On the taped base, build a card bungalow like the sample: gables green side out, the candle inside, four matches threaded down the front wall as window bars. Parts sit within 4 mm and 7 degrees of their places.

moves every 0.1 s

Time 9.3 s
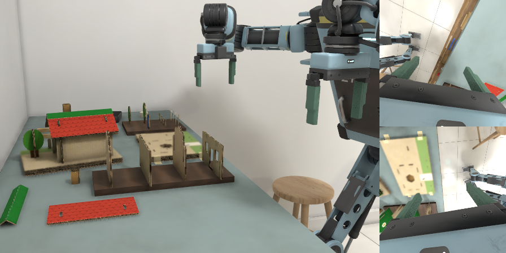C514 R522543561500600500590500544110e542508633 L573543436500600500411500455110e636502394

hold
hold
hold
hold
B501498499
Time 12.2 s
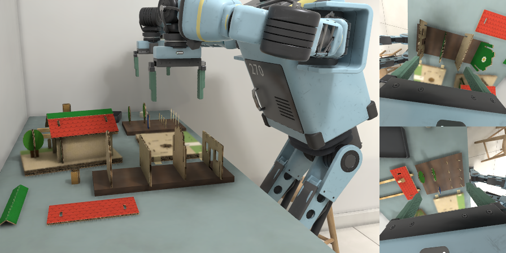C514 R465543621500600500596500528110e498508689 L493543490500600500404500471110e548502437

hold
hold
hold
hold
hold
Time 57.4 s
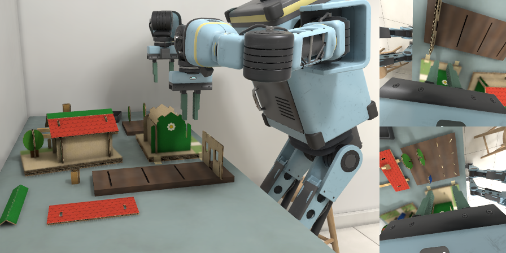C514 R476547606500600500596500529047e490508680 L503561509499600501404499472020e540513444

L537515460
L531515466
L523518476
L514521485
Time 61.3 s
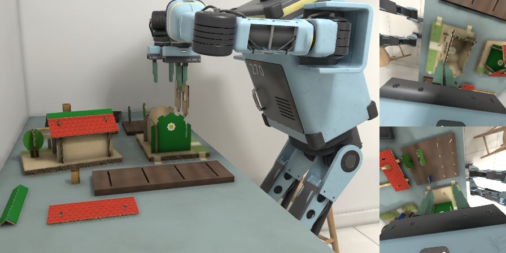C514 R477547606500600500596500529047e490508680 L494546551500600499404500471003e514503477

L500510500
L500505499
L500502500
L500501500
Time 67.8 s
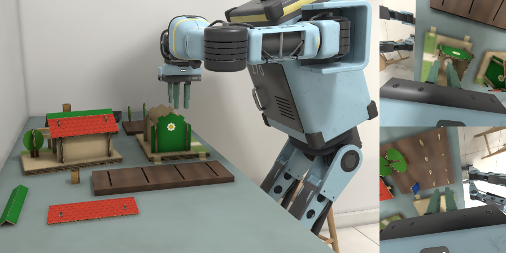C514 R487569608499600500596501529014e495517685 L495557536499600500404499472020e522510463

R510531502 L502489444e531491458
R505523501 L503490445e533494462
R501516501 L503491444e535496465
R499508501 L502491444e537495468
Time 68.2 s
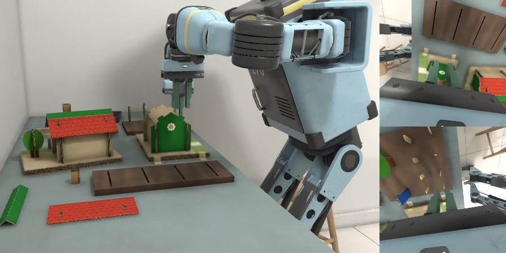C514 R489579609498600499596502529014e498521687 L496552511499600500404499472020e537507446

R500505500 L503493445500499499500e536496472
L502493450
L502494456
L501494463499500500500
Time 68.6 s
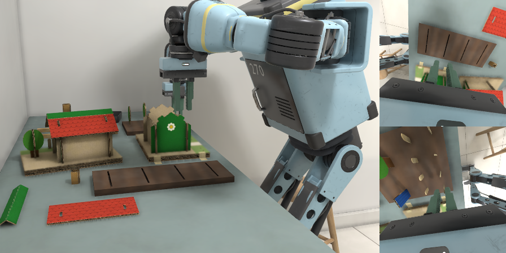C514 R489581609498600499596502529014e498521687 L497549489500600501404500472020e552506435

L501496471
L501497479
L501498485
L501498487
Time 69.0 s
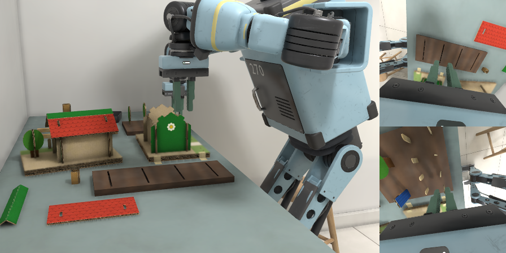C514 R489581609498600499596502529014e498521687 L497548479500600500404500472020e558505432

L500498487
L500499491
hold
L500500500
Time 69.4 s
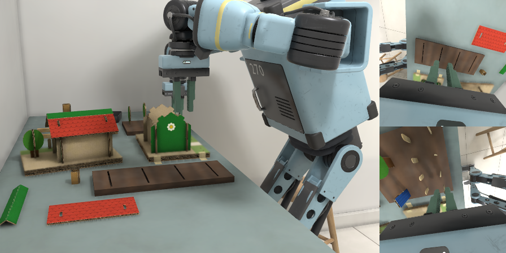C514 R489581609498600499596502529014e498521687 L497547476500600500404500472020e560505432

hold
hold
R502500500
R503500500500500500486
hold
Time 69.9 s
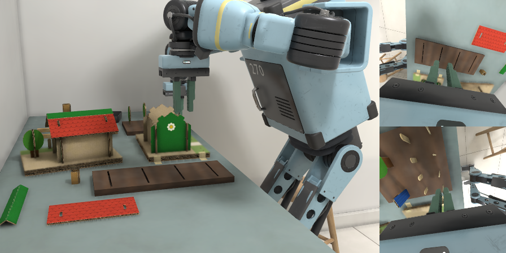C514 R490581609498600499596502529002e498521687 L498547476500600500404500472020e560505432

hold
hold
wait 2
R500488500
R500476497e495488498
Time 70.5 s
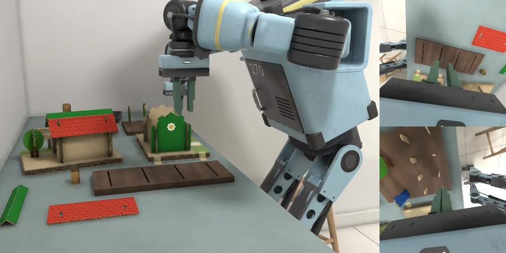C514 R490579609498600499596502529001e498521687 L497547476500600500404500472020e560505432

R501471485
R503471472
R504473459
R504474451
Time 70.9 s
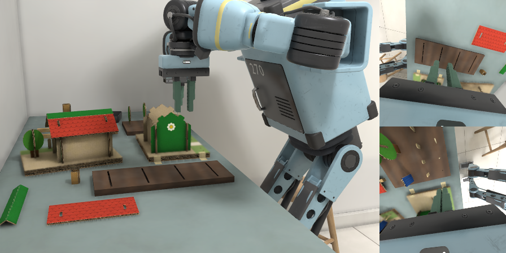C514 R491566598498600499596502529001e488518676 L497547476500600500404500472020e560505432

R505476447
R505477446e472491439
R505478446e478487440
R505479445e483477442
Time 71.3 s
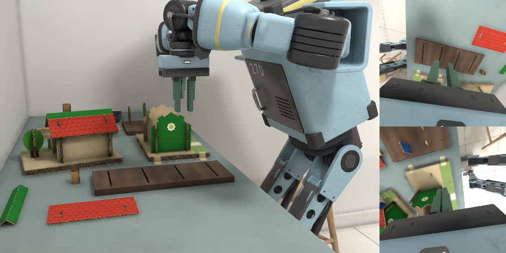C514 R494556575499600499596502529001e476515650 L497547476500600500404500472020e560505432

R505482445e488476444
R505484445499500500500e494483444
R505488449e499491448
R504492456e502494457
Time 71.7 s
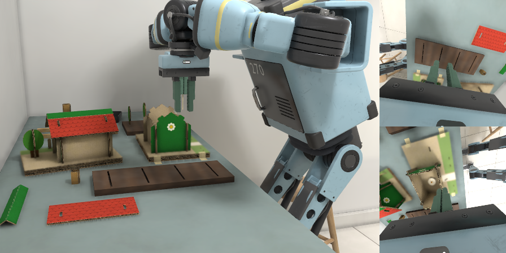C514 R497549552499600499596501529001e473507625 L497547476500600500404500472020e560505432

R503499464e503498466
R502505472499500500500e503501475
R502509483
R501510493
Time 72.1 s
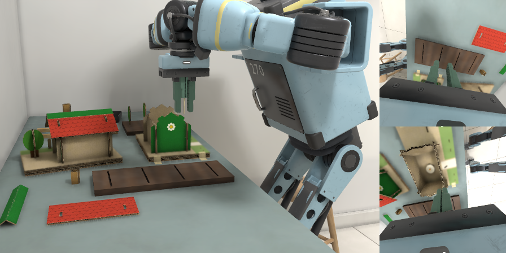C514 R498551540500600499596501529001e474507613 L497547476500600500404500472020e560505432

R500508498
R499505500
hold
hold
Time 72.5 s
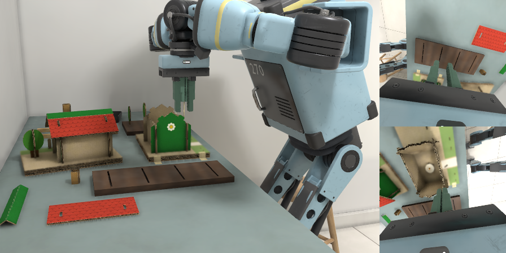C514 R498553539500600498596501529001e474508613 L497547476500600500404500472020e560505432

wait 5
R501501500
R502502500
R502504499
R501505499
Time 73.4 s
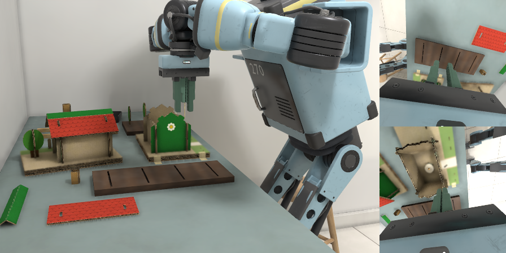C514 R499554539499600498596501529001e474509613 L497547476500600500404500472020e560505432

R500506500
R500506501
R500506500
R500506500
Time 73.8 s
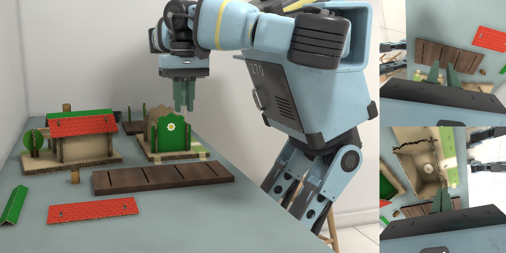C514 R499556539500600498596501529001e475510613 L497547476500600500404500472020e560505432

R500506500
R500505500
R500505500
R500506500
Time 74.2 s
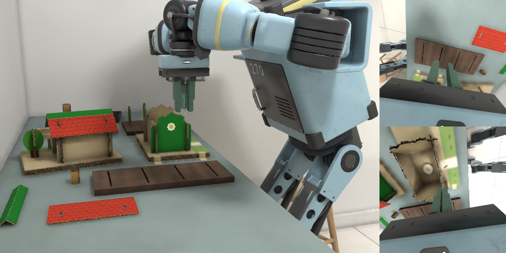C514 R499559539500600498596501529001e475511613 L497547476500600500404500472020e560505432

R500506500
R500506500
R499506500
R500506500
